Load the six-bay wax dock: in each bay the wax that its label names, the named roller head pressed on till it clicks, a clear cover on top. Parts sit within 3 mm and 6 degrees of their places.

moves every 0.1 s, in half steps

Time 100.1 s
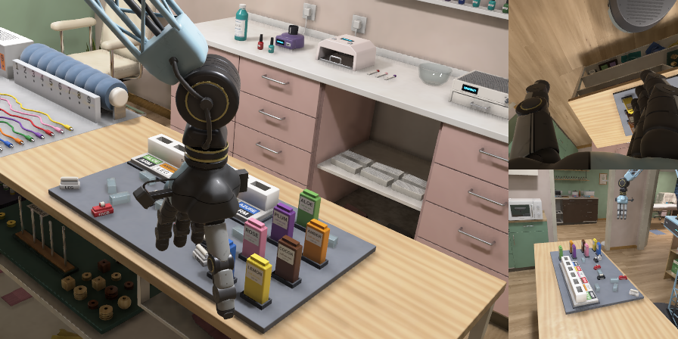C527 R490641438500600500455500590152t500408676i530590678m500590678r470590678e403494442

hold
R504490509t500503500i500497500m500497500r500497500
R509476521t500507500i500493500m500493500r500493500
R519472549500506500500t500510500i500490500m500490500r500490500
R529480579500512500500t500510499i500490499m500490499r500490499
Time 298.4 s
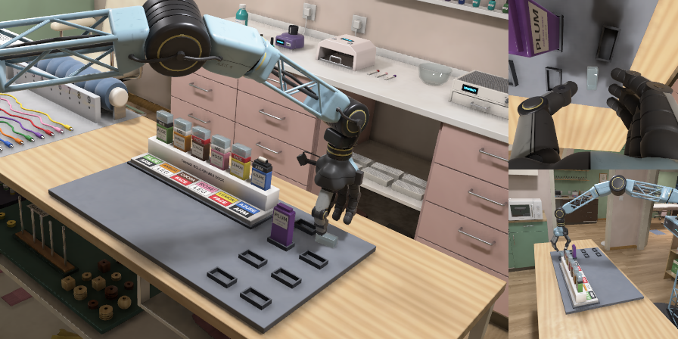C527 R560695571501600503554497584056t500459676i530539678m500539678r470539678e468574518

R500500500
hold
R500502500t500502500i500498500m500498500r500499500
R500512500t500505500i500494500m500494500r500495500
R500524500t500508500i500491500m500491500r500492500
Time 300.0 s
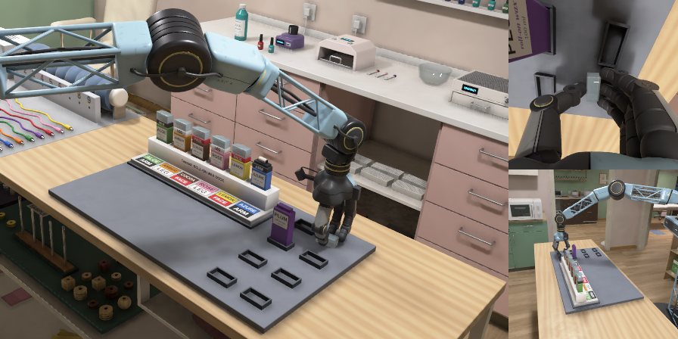C527 R560705571502600503553497585019t500478675i530519678m500520678r470519678e469582519

R500498500
R500490500m500493498
R500478500
R500468500
R500468500
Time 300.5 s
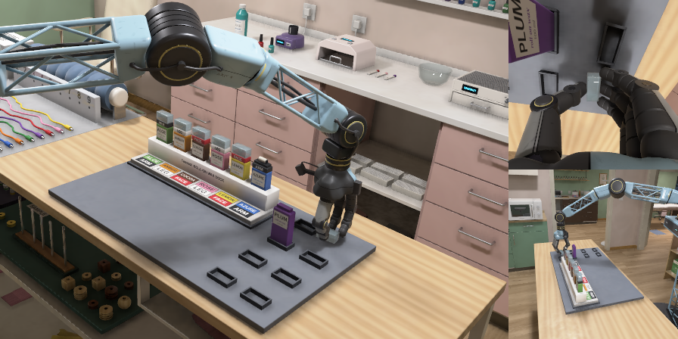C527 R560701571502600503553497585019t500478675i530519678m500520678r470519678e469579518

R500478500
hold
hold
hold
R498476501
R493450504500502500500e496462486
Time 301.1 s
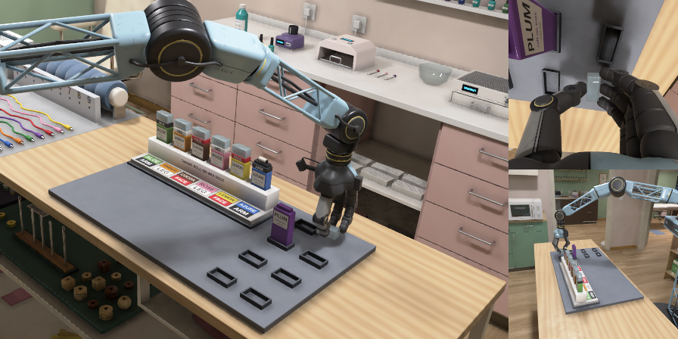C527 R559698571501600503553497585019t500478675i530519678m500520678r470519678e468576518

R483424516500504500500e486436492
R470416527500506500500e479422502
R457414542500506500500e472414511
R445418547500506500500
R440426551502506501500
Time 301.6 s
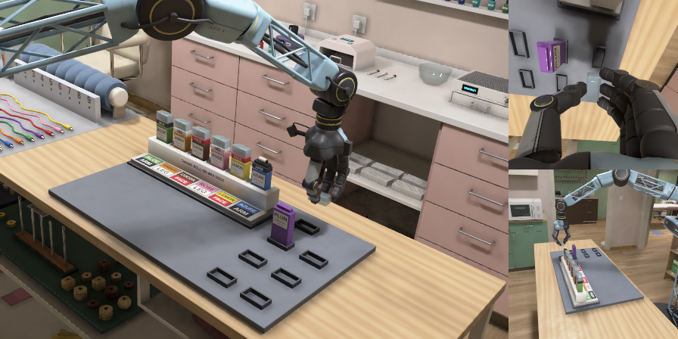C527 R551677579503600503557496582019t500478675i530519678m500520678r470519678e463556518

R437432555502508501500
R433440560499508502500
R432444562499506502500
R429450565499506502500
R428456563500508500500
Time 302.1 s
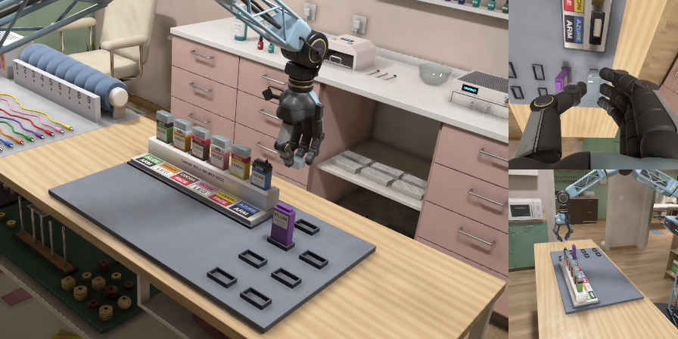C527 R534662594503600503562496578019t500478675i530519678m500520678r470519678e453539525

R426466564500506500500
R428478563500506500500
R445498549
R463516533e494502513
R483522516e505510504
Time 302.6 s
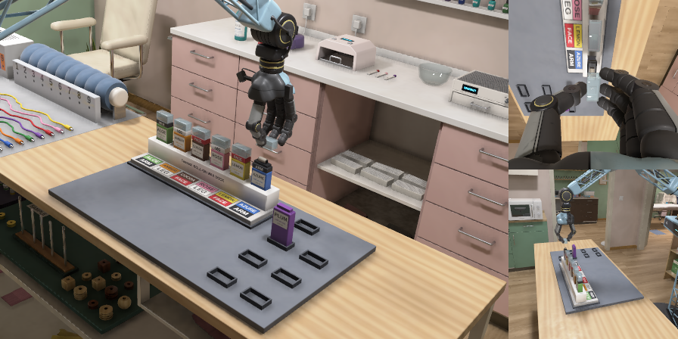C527 R518659608504600503565495576019t500478675i530519678m500520678r470519678e446532532

R495518503501500502500e506510502
R498510499e504506501
R500506500
hold
hold
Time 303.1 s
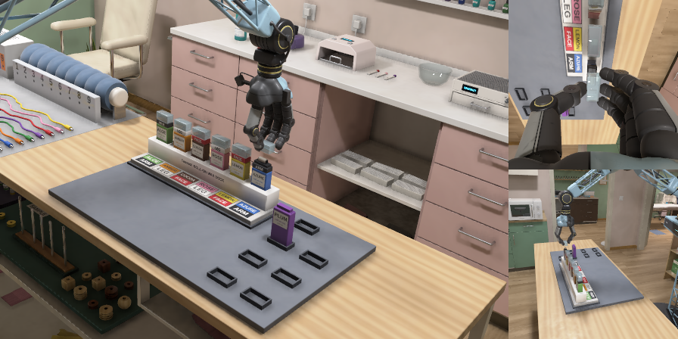C527 R517661608503600503565496576019t500478675i530519678m500520678r470519678e447534533

hold
hold
R498508499
R499518498501500498500
R499524498
R501522498
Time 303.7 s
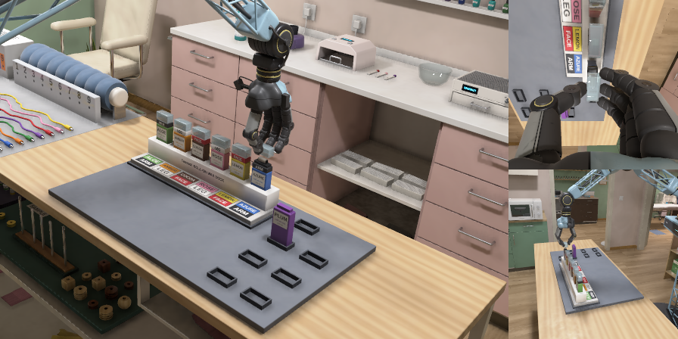C527 R517664608503600504565495576019t500478675i530519678m500520678r470519678e447535533

R501524498
R500524500
R500522500
R500518500
R500516500
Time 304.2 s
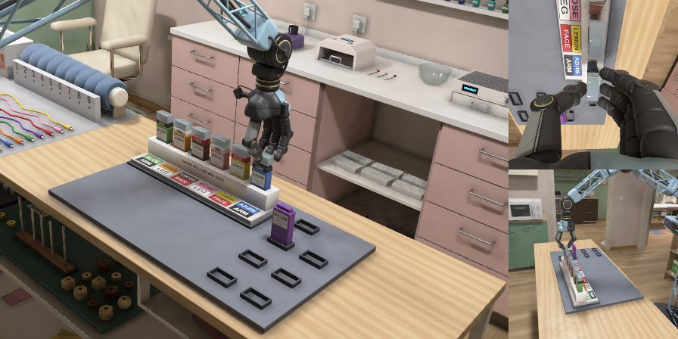C527 R517670608503600504565495576019t500478675i530519678m500520678r470519678e449538534

R500514500
R500514500
R501514498
hold
hold
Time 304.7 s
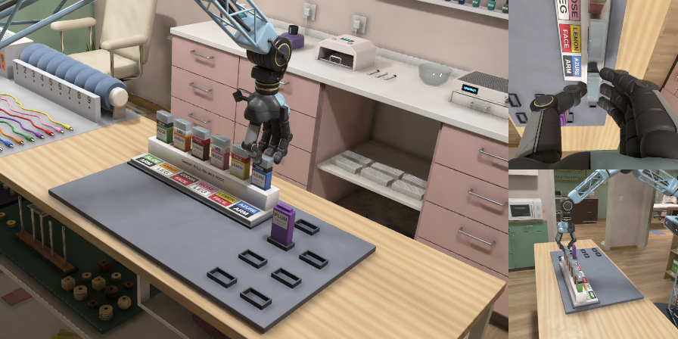C527 R517672608504600504565495576019t500478675i530519678m500520678r470519678e449538534

R500506500t500508497i500496499m500495498
R500502500t500503499i500499500m500498500r500498500
R500502500t500499500i500501500m500501500r500501500
hold
Rt500499500i500501500m500501500r500501500
Ri500501500m500501500r500501500
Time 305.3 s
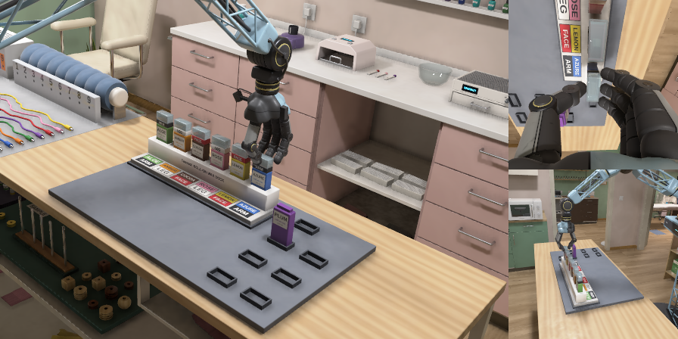C527 R517672608503600504565495576022t500476675i530521678m500522678r470521678e449538534

Rt500497500i500503500m500503500r500503500
R501496498t500493500i500509500m500506500r500507500
R501478496t500489500i500511500m500509500r500510500
R503458490t500488500i500512500m500511500r500512500
R508438473t500488500i500511500m500512500r500512500
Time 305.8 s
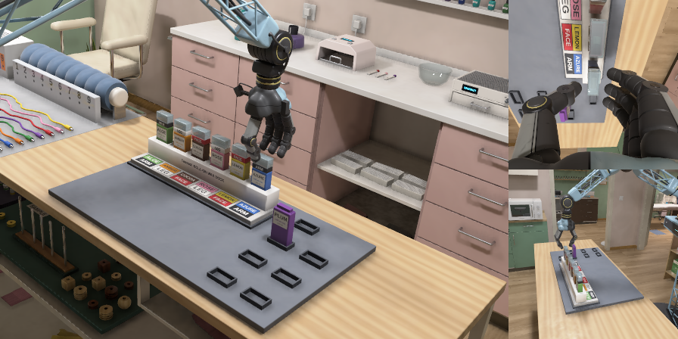C527 R517666607504600504565495576044t500465676i530533678m500533678r470533678e448536533

R511430453t500488500i500511500m500512500r500512500
R516430436t500488500i500511500m500512500r500512500
R518436428t500487500i500512500m500512500r500512500
R519448424i500509500r500509500
R519458426e498470443
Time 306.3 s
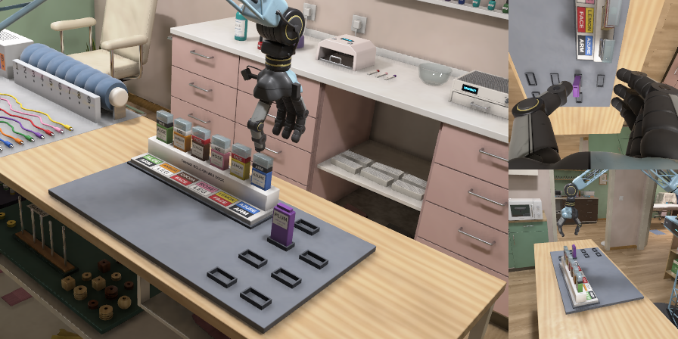C527 R522650590504600504565494576077t500449676i530549678m500549678r470549678e445524521

R516476438e501482452
R513494454e502492470
R507508477
R502512492
R500512500
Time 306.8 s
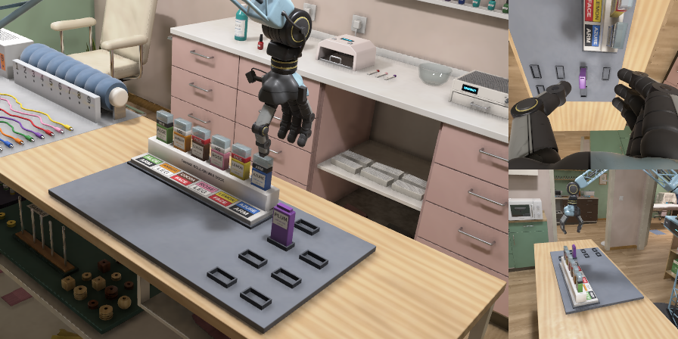C527 R524650582503600504565495576079t500448676i530550678m500550678r470550678e445522514

R500506500
hold
hold
R500500500
hold
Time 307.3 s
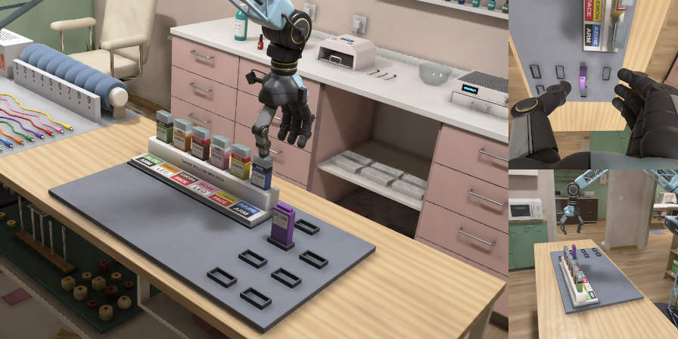C527 R524650582503600504565495576079t500448676i530550678m500550678r470550678e446522515

hold
hold
hold
hold
hold
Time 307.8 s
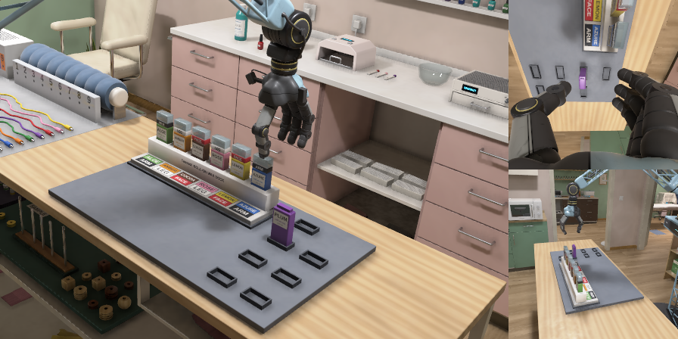C527 R524650582503600504565495576079t500448676i530550678m500550678r470550678e446522515

done
